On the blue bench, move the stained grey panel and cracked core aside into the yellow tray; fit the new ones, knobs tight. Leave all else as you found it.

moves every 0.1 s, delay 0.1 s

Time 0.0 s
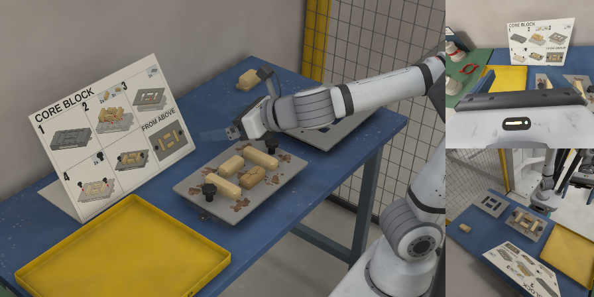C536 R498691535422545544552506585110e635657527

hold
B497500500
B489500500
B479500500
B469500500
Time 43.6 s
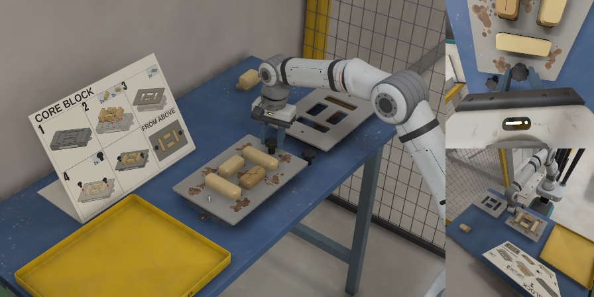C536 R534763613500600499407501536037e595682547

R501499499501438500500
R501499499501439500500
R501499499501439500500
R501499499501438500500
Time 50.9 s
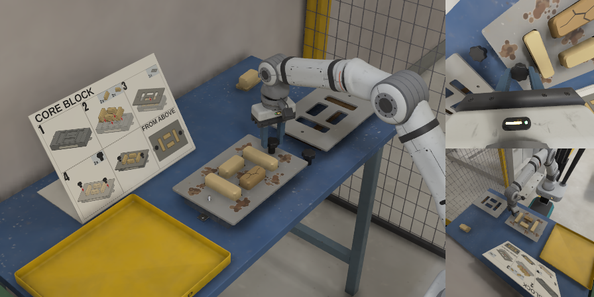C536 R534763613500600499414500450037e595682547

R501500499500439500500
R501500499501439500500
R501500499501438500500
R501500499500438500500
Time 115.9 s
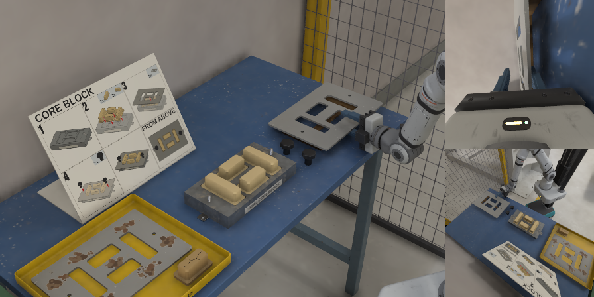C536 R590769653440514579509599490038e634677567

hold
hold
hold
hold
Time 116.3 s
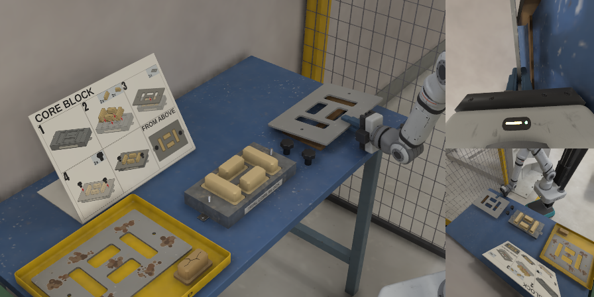C536 R590769653440514579509599490007e634677567

R500499500500500500500
R500487499502500502500
R499474498504500505500
R495464491508500508500
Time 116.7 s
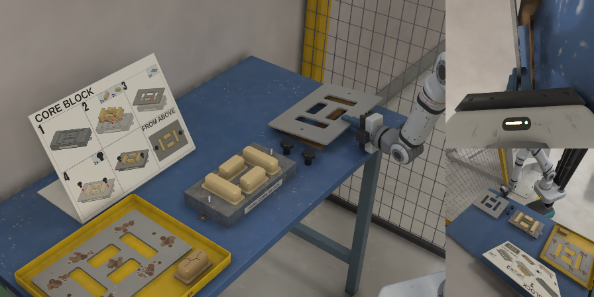C536 R590768653440513579509599490006e634676566

R487465483510500509500
R475478472
R466489462504499503500
R462496457
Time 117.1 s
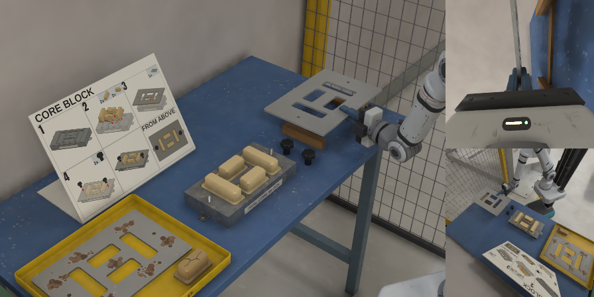C536 R585756647440503580500600497006e631671559

R461497457
R461497456502499501500
R461497456
R461497457502498501500
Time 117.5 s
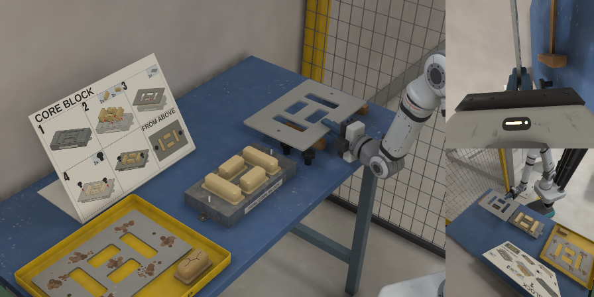C536 R569756628441503580501600497006e621668550

R461497457
R461497456
R461497456
R461497456502498501500
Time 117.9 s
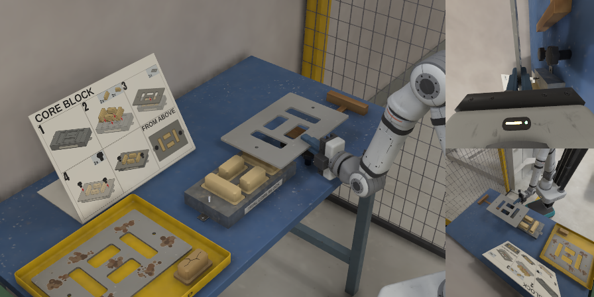C536 R555756612440503580501600497006e611667539

R461497456
R461497456
R462498457502498501500
R465497461
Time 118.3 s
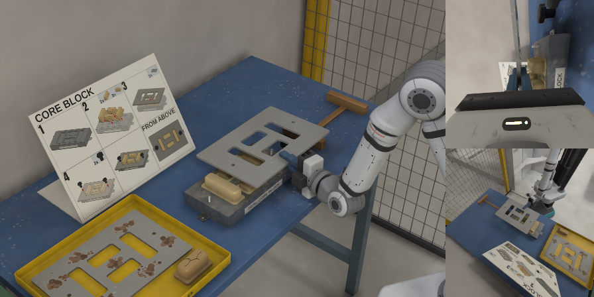C536 R537756590440504580502600497006e602667527

R471497467
R480502478501499501500
R489507488500499500500
R496504495
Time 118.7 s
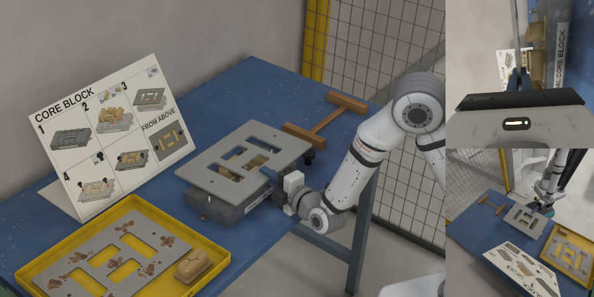C536 R525757576439506579504600495006e596668519

hold
hold
R501497500503500502500
hold
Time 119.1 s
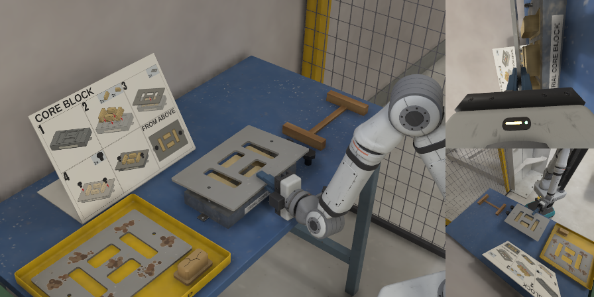C536 R524759575439507579505600494006e595669518

R501498500503500502500
R501497500
hold
hold
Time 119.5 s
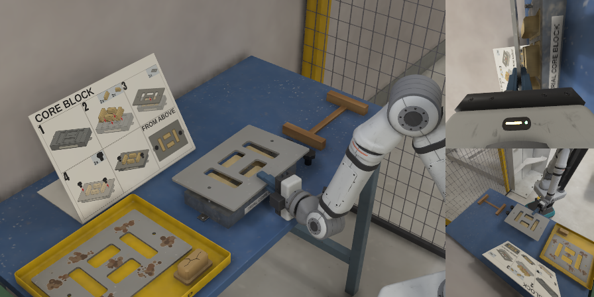C536 R524759575439507579504600495006e594669519

hold
R500496499
R500495499
hold
hold
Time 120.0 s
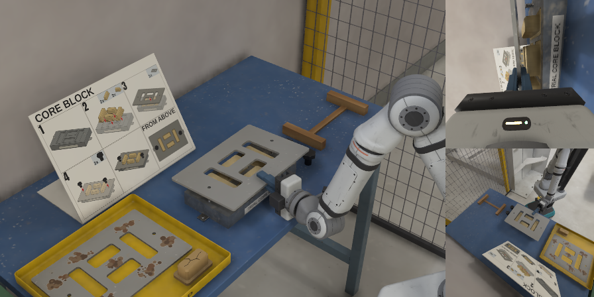C536 R524759575439507579504600495006e595669518

hold
R501501501
R501505501
R500508501501501500500
R499507500
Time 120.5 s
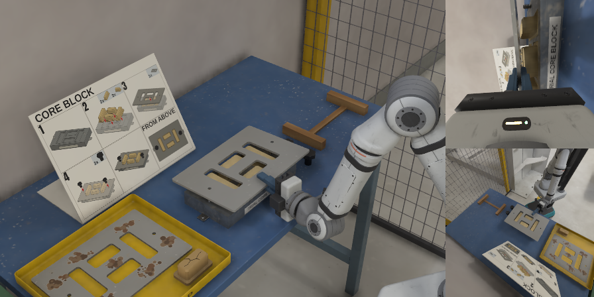C536 R524761575439507579504600495006e593670519

R500505500501500500500
R500506500501499500500
R501506500
R500505499501500501500
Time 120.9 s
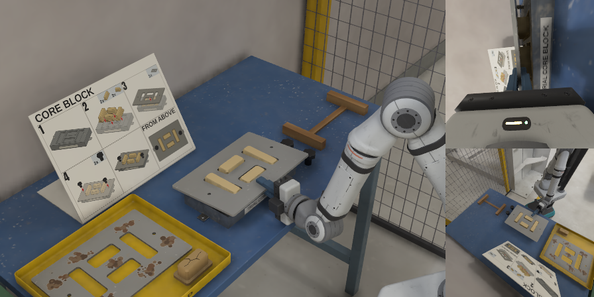C536 R524764575439510579507599493006e591671520

R500502499
hold
hold
hold
R501498500500500500510
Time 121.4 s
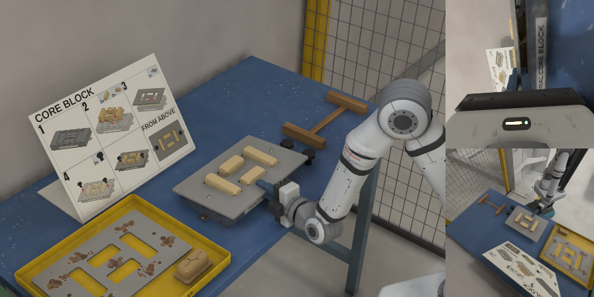C536 R524766575439511579508599492006e590672520

R501498500500500500507
hold
hold
R500500499502500502500
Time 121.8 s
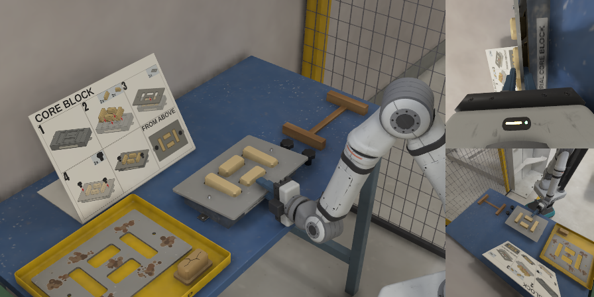C536 R524766575439512579509599491016e591671520

R501499499504500505500
R504499495504500505500
R509498489503500503500
R510499487499500499500
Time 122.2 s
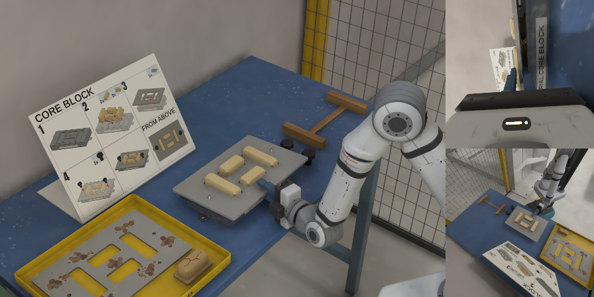C536 R524766575439507579504600495013e588674520

R506504491495500494500
R504508494492500492500
R504510494492500491500
R508507489493500492500
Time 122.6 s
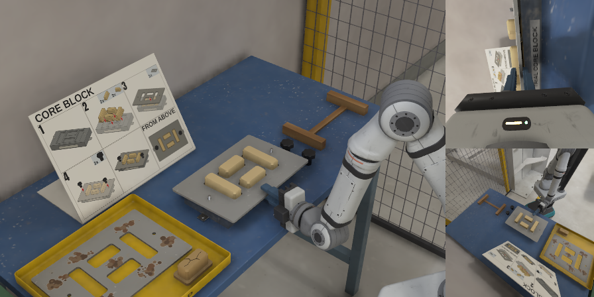C536 R527768571440512579509599491013e591671518

R513500482496500495500
R514497482498500498500
hold
hold
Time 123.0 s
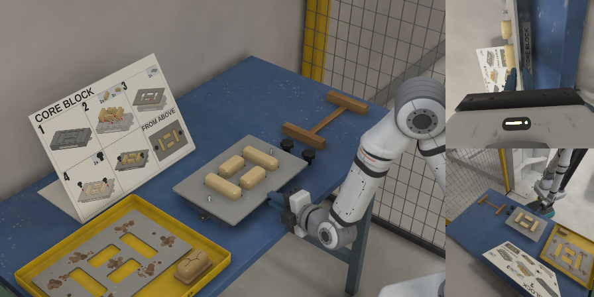C536 R531769565441524577518597483013e596667514

hold
R500499499
R501492499499500499537
R502479498496500496500
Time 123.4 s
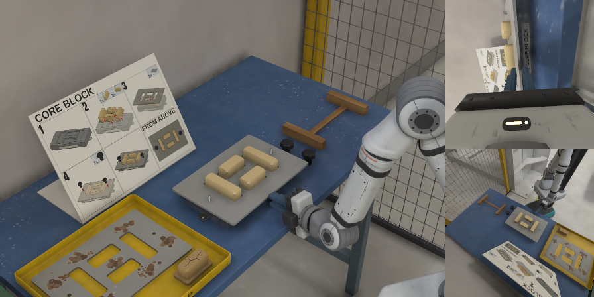C536 R532769565441524577518597483013e597667513

R504467503492499493500
R505461512487497491500
R506469526482493491500
R506482539480490491500
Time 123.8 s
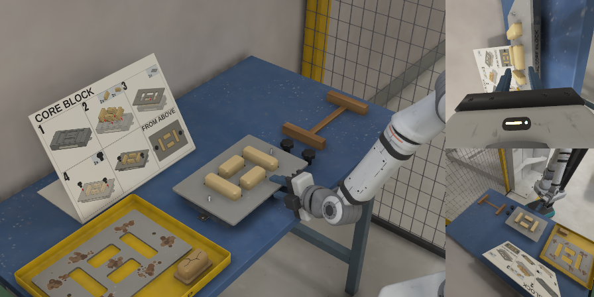C536 R533757566443538573527592473041e617658511

R508495548478489490500
R509500552476491489500
R512500552475492487500
R511499551477489485500
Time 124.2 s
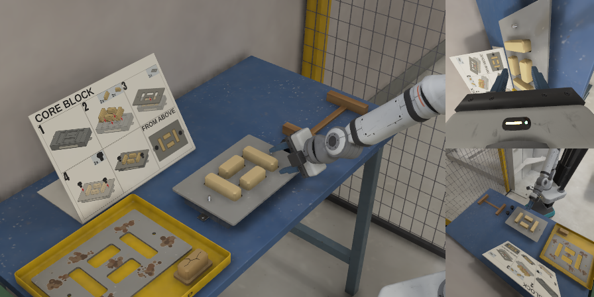C536 R536753585442566548545575451050e629655515

R512500549480486482500
R512500546484485479500
R513500543487486477500
R513499541490488475500
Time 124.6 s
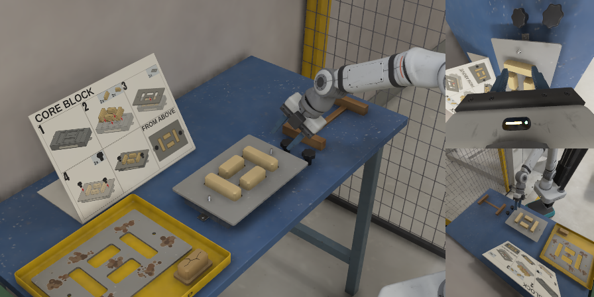C536 R539752604453586519567549444050e621661533

R513503539493491475500
R512511536495494475500
R509521527496496480500
R504529514498498489500
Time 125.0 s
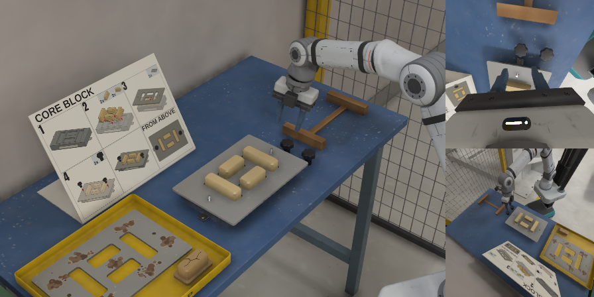C536 R545754624490599501588509453050e608675552

R501525504500499496500
R500512500
hold
hold
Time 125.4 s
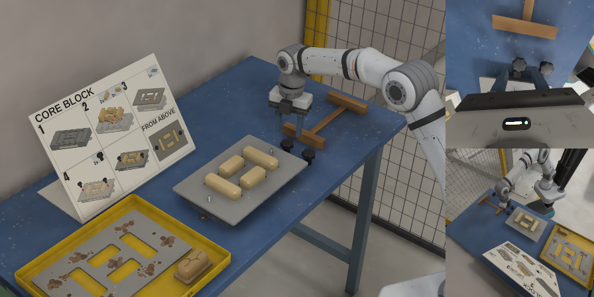C536 R547763628501600499589499455050e603681558

hold
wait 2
R500501499
hold
hold
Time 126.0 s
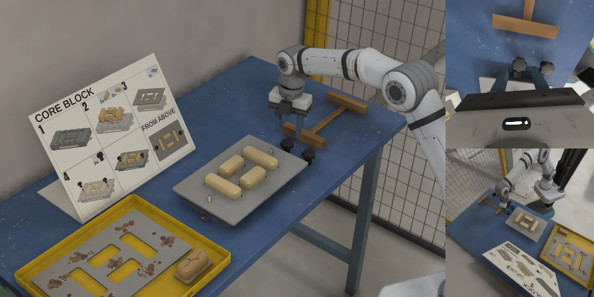C536 R546763627500600499589499455050e603681558

hold
R499509500
R499518500
R500520500
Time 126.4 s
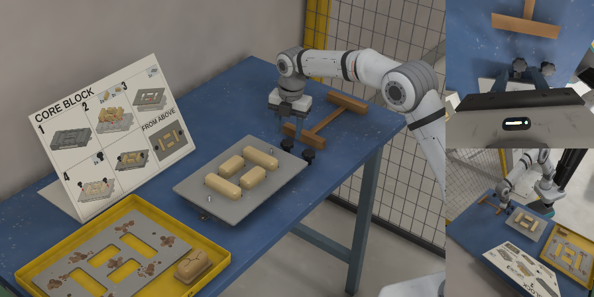C536 R546765627500600499589499455050e603681558

R500516500
R500513500
R500513500
R500508500
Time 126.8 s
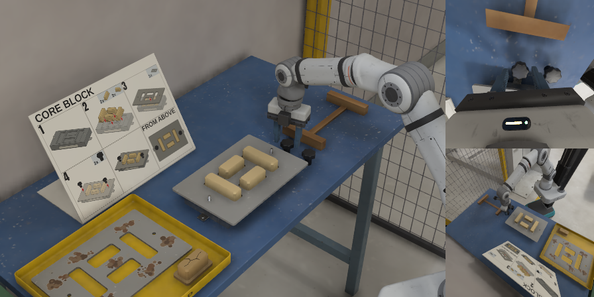C536 R546773627500600499589499455050e602683559

hold
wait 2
R500500499500500500460
R500500499500500500460
R500499500500500500460
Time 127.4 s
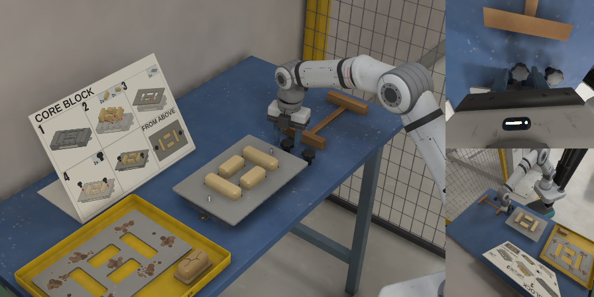C536 R546774627500600499589499455050e601684560

R501499500500500500460
R501500500500500500490
R500500500500500500490
R500492500500497500490
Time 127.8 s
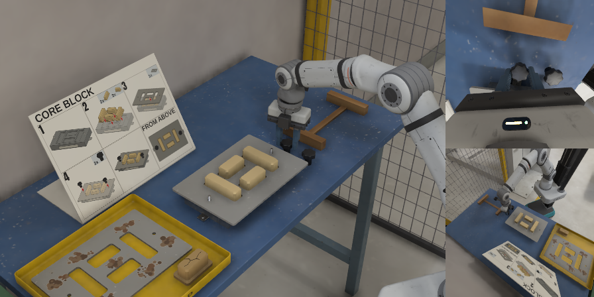C536 R546774627500600499589499455037e602684560

R500478500500490500500
R499463498500483500500
R497456496500477500500
R488461486500471500500
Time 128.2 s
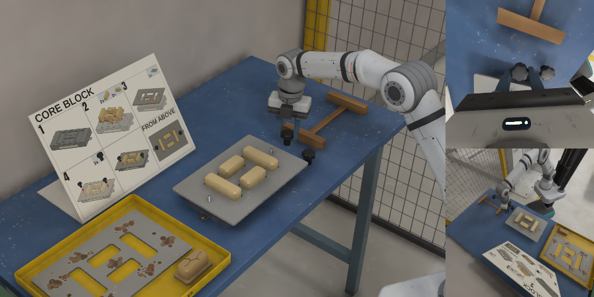C536 R546764627500600499596499471037e603682558

R475476472500464500500
R470493466500463500500
R476506472500469500500
R486510484499480500500
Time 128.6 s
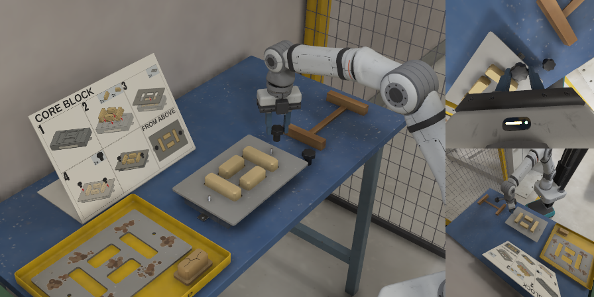C536 R536756616501600500598500521037e601678552

R494506493499491500500
hold
hold
hold
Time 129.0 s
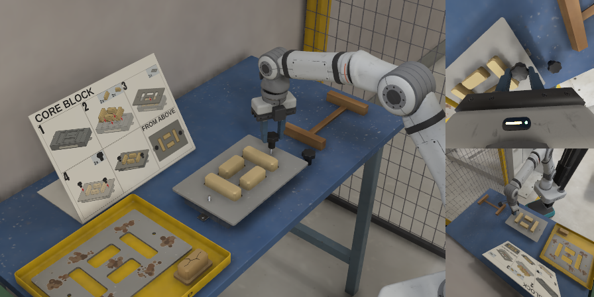C536 R534758613501600499594500533037e599678550

hold
R500502500
R500504500501500500500
R500506500
R500506499
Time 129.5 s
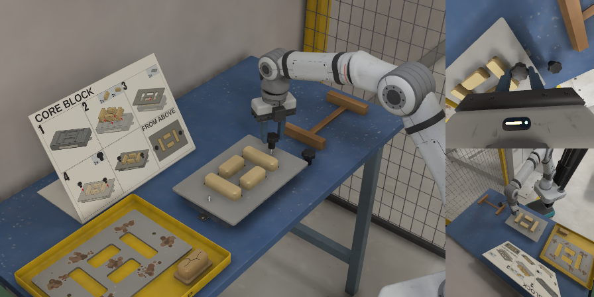C536 R534759613501600499594500533037e599679550

R500506500
R500506500500504500500
R500504500500525500500
R500501500500547500500
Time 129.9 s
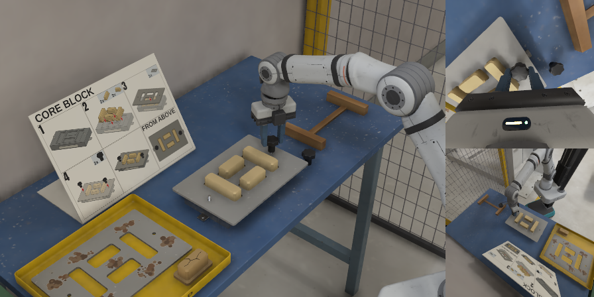C536 R534762613501600499595499531037e599679550

R500501500500558500500
R500501500500561500500
R500501500500562500500
R500501500500562500500
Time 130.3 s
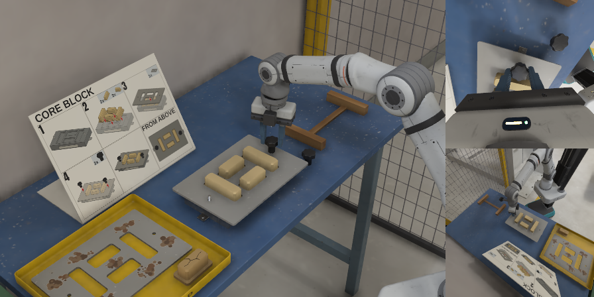C536 R534762613501600499590499456037e599679550

R500501500500561500500
R500501500500561500500
R500501500500561500500
R500501500500561500500
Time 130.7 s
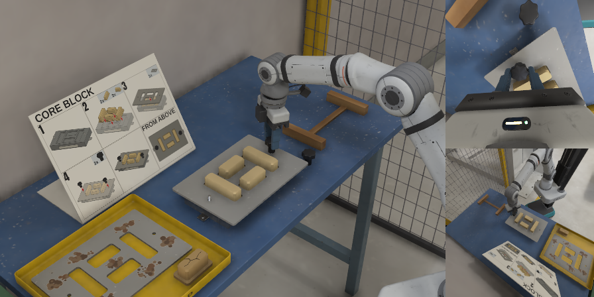C536 R534762613501600499521499402037e598679551

R500501500500561500500
R500501500500561500500
R500501500500562500500
R500501500501562500500
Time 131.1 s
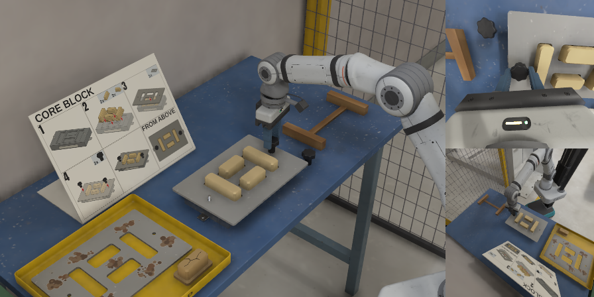C536 R534762613501600499437500422037e598679551

R500501500501561500500
R500501500501561500500
R500501499501561500500
R500501499500561500500
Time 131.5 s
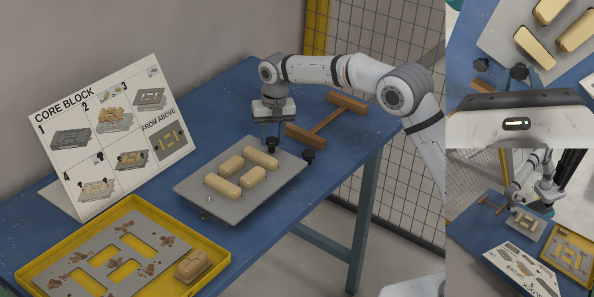C536 R534762613501600499400501501037e598679551

R500501499500561500500
R500501499500561500500
R500501499500562500500
R500501499500562500500
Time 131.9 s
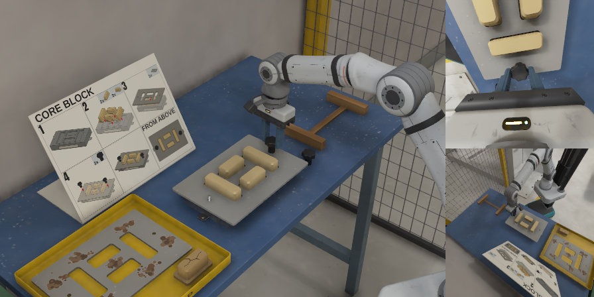C536 R534762613500600499438501578037e599679551

R500501499500561500500
R499501499500557500500
R499501500500536500500
R500501500500514500500
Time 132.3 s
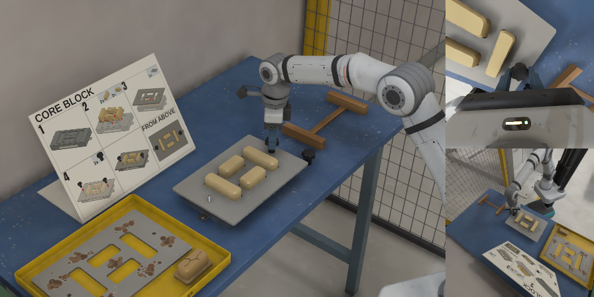C536 R534762613500600499521501598037e599679551

hold
hold
R500501500500500500510
R500501500500500500509
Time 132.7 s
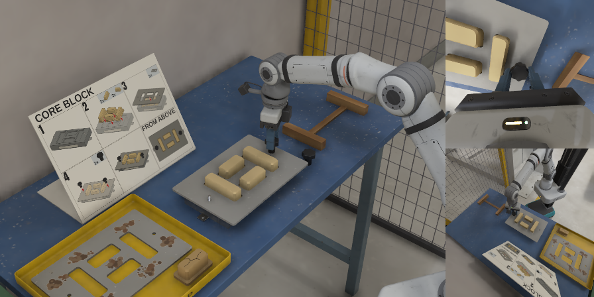C536 R534762613500600499533501594037e599679551

hold
hold
R500499500500495500500
R500499500500474500500
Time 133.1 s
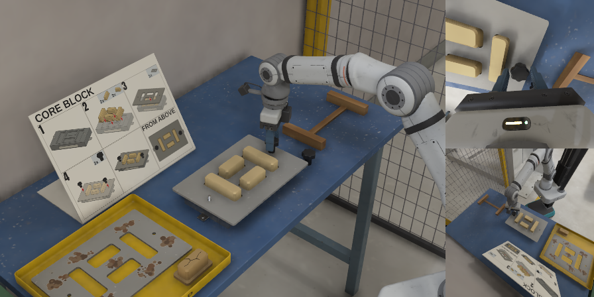C536 R534762613500600499533501594046e599679551

R500500500500452500500
R500500500500442500500
R500500500500440500500
R500499500500439500500
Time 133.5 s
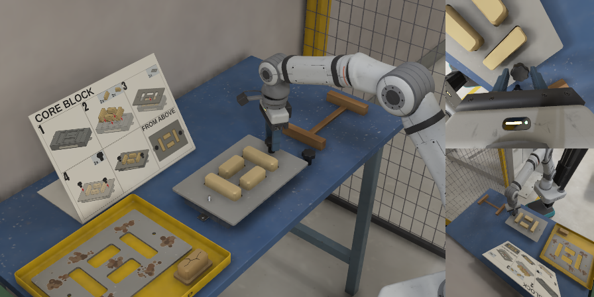C536 R534762613500600499466501594046e599679551

R500499500500438500500
R500499500500438500500
R500500500500439500500
R500500500500439500500
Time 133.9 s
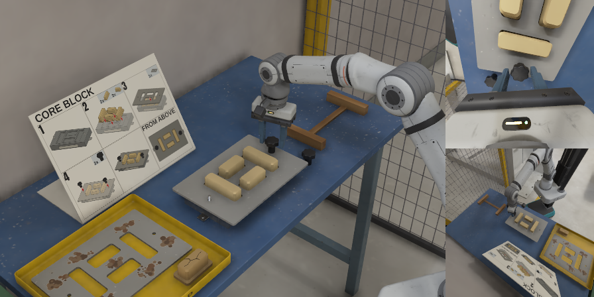C536 R534762613500600499405501531046e599679551

R500500500500439500500
R500500500500439500500
R500500500500439500500
R500499500500439500500
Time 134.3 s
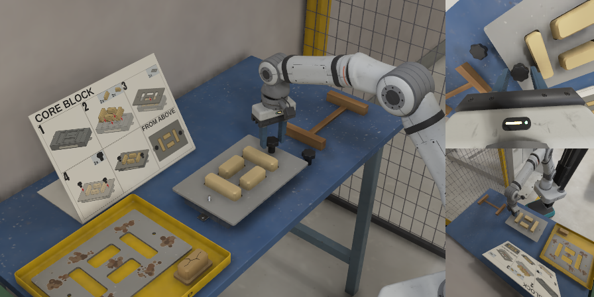C536 R534762613500600499416500445046e599679551

R500499500500439500500
R500500499500439500500
R500500499501439500500
R500499500501439500500
